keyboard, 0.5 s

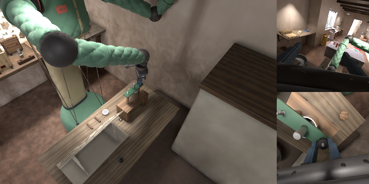R 57 831 795, -1 100 0, -22 0 98, 28. L 293 229 1036, -22 7 -97, -98 0 22, 110. Camera 1084, 5 76 65, 100 -6 0

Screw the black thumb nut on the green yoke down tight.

R> a1 w1 k1 e57 x28
